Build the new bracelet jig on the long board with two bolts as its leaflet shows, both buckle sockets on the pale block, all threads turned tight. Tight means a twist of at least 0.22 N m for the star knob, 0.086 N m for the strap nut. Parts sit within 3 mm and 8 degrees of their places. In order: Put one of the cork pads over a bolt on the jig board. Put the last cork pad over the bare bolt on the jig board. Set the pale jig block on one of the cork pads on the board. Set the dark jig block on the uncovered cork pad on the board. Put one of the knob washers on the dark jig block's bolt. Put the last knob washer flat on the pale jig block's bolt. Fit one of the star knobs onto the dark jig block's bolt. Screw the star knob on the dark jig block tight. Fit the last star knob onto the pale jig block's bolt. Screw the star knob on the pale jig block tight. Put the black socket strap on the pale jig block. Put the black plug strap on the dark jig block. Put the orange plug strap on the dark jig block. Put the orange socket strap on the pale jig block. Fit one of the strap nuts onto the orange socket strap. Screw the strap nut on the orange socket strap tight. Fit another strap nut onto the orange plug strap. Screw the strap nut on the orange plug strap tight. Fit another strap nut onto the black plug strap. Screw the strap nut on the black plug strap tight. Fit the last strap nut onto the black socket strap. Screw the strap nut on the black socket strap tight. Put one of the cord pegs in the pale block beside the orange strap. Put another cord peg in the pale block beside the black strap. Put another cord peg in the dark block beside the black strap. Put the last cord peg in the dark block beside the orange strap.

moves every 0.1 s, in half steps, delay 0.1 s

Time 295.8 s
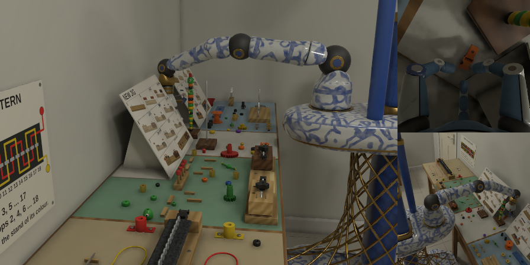C516 R465615682497600491516492402036t500474633i523513632m478513633e538530654

hold
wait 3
R499504498499508498500
R499508498501514497500
R497510499501516497500
R496510497501518497500
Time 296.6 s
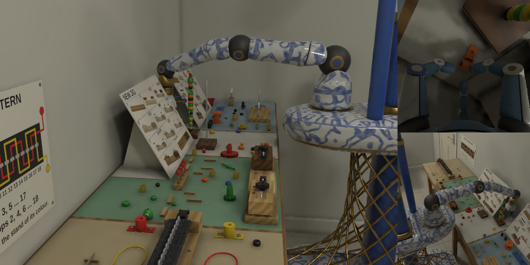C516 R465617681498600492508492401036t500474633i523513632m478513633e538532654

R498510496501518497500
R498510496502518499500
R499512498502514499500
R500516500502508499500
R500516500502506499500
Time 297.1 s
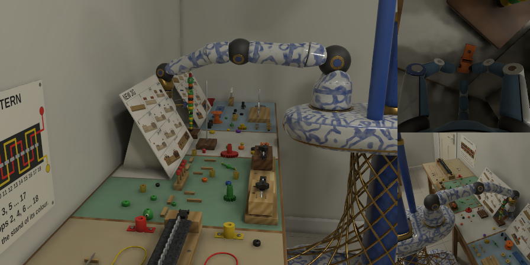C516 R465620681498600494494494400036t500474633i523513632m478513633e537535654

R501516497502504499500
hold
R498506501i501501502
hold
Ri502502504
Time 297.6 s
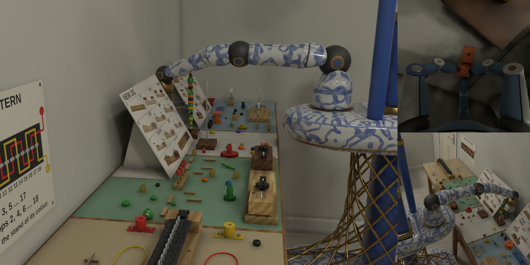C516 R465622680499600494492494401035t500474633i521512630m478513633e537537653

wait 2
R500506500
Ri503503505
hold
Ri504503505
hold
R500504500501502502500i504503505
